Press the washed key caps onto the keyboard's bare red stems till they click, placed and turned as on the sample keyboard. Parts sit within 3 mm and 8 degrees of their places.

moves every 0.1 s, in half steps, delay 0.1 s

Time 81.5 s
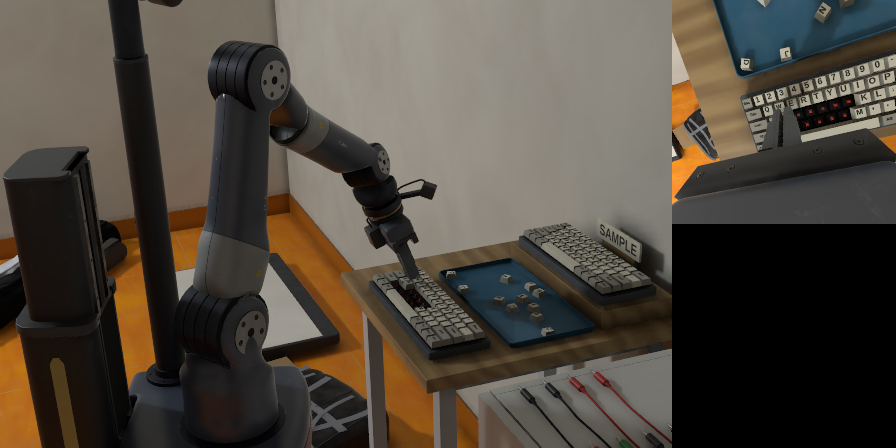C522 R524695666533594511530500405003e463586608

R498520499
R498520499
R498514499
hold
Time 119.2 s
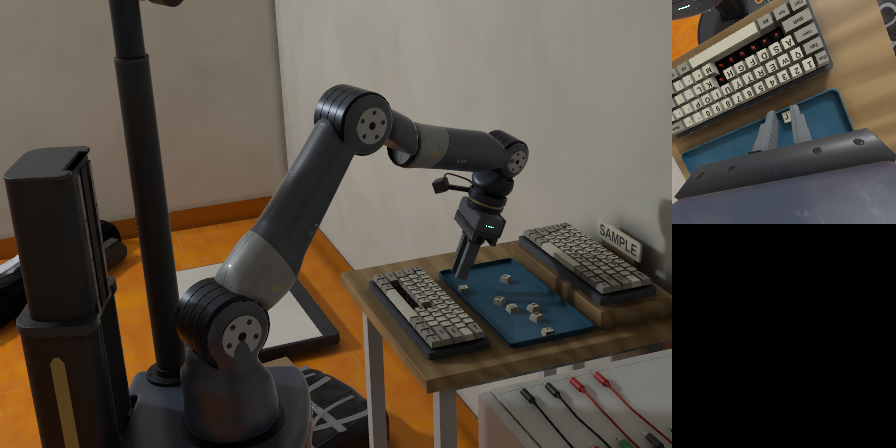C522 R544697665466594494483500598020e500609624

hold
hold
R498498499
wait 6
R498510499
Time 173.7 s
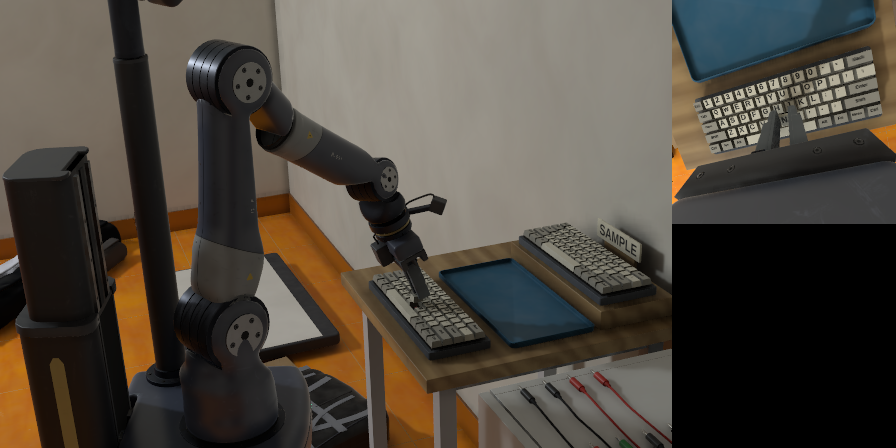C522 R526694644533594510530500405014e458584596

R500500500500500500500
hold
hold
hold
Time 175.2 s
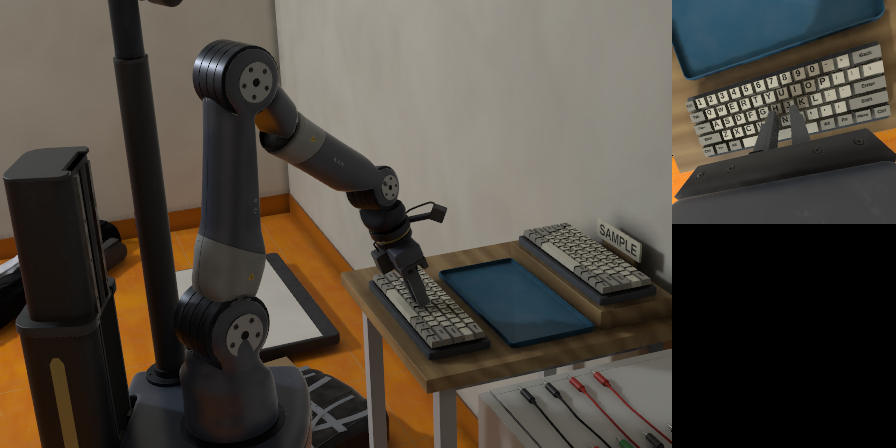C522 R526697644533594511531500405018e460584598

R500498497
R500494497
R500488497
R498488499
R498490499500500500488
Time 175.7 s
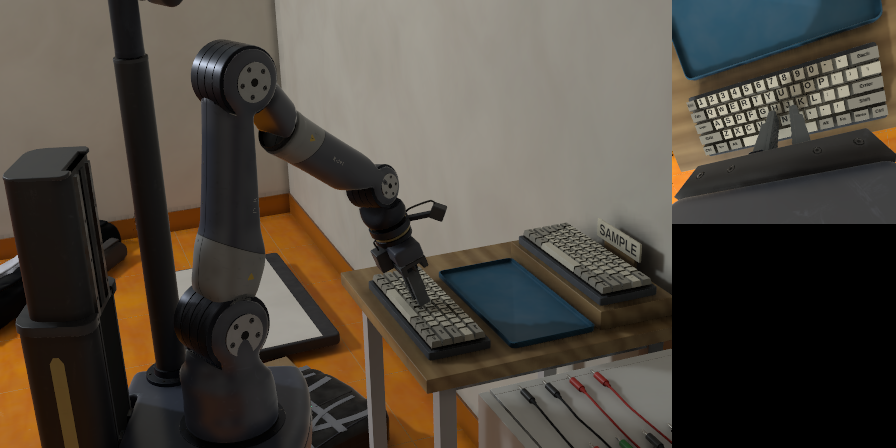C522 R526696644533594511532500405018e459584597

R498494499
hold
hold
hold
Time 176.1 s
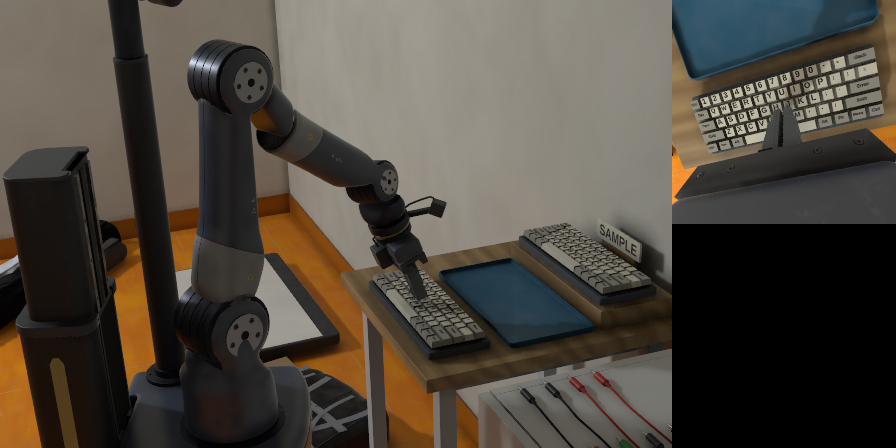C522 R526695644533594510532500405003e458584596

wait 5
R501500498
hold
hold
hold
R500506497
R500514497
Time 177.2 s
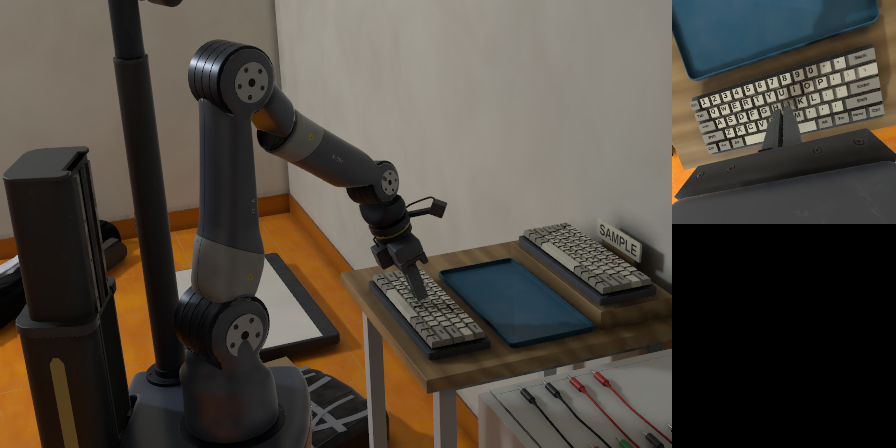C522 R526695644533594510532500405003e458584596

R498520499
R500518500
R498514499
hold
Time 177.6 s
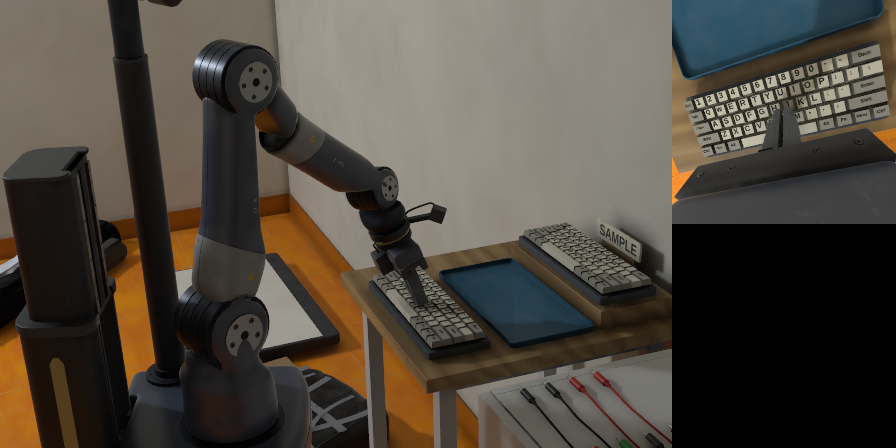C522 R526698643533594511531500405003e460584598

hold
R500498500
R500482500500500503540
R501462511499500507540
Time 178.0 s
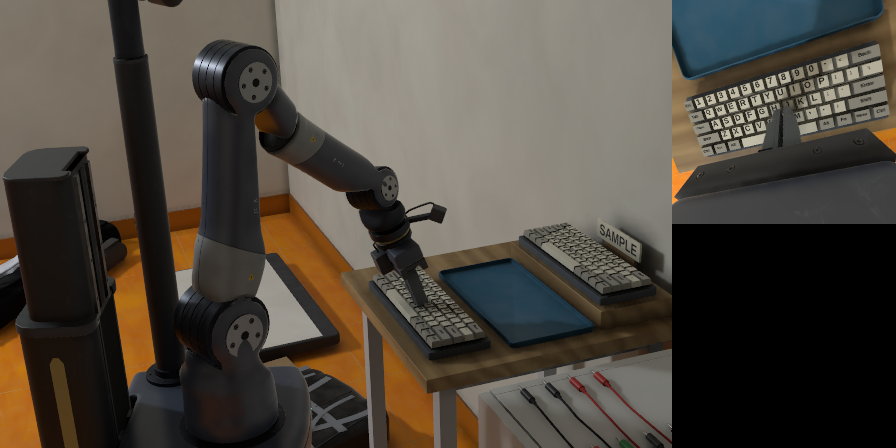C522 R526697644532594510531500405003e460584597

R503444522495500516540
R504420537492500527540
R504404544490500533540
R501408544490500533540
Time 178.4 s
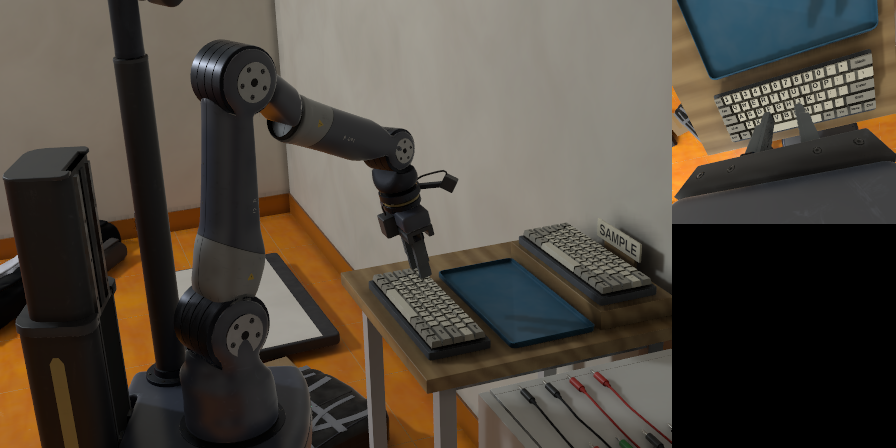C522 R526683650518598506531500405037e459584597

R502424537491500528540
R503450522495500519540
R501476508498500509540
R499492502498500503540
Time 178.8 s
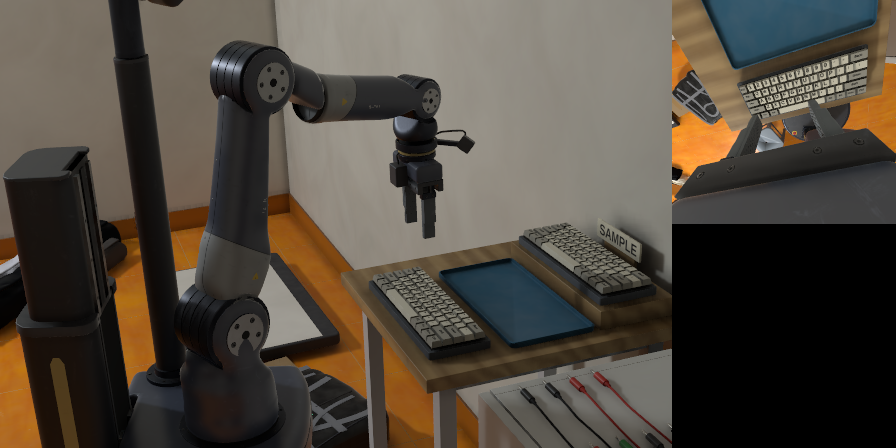C522 R527669657501600501531500405073e465586602

R498498499499500502532
hold
hold
hold
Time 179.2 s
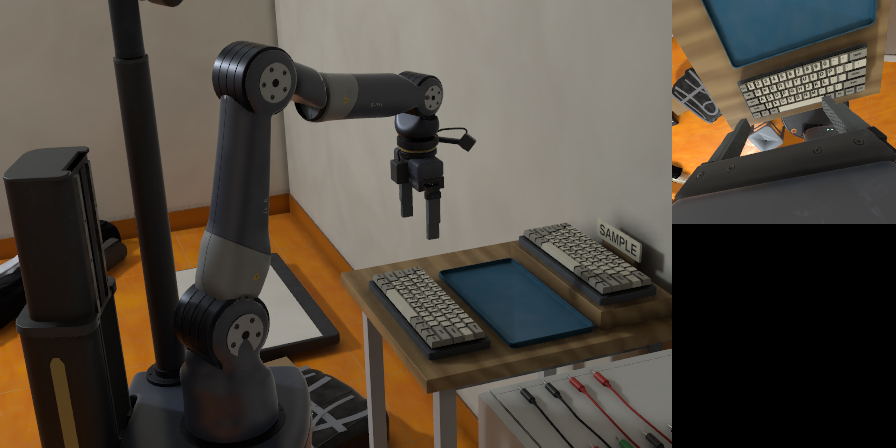C522 R527668657500600500532500405109e466586603

hold
hold
hold
hold
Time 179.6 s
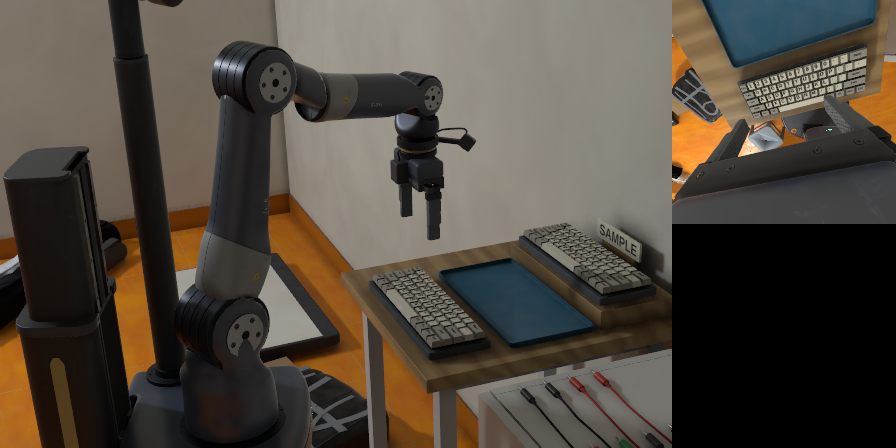C522 R527668657500600500531500405110e466586603

hold
hold
hold
hold
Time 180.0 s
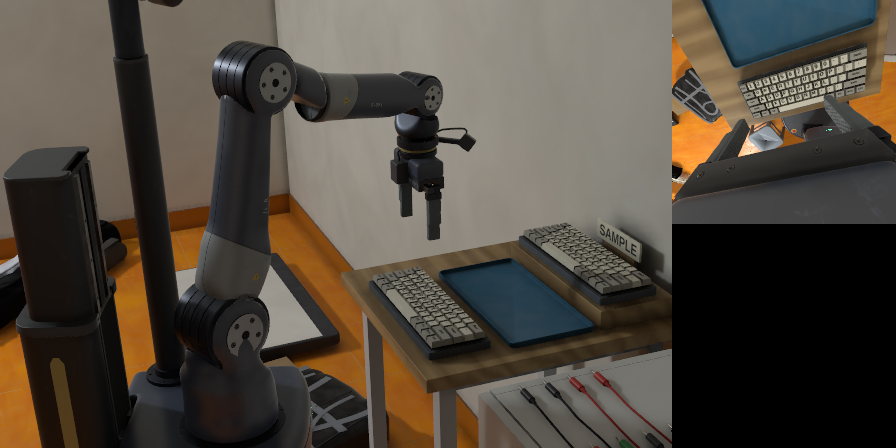C522 R527668657500600500531500405110e466586603

done
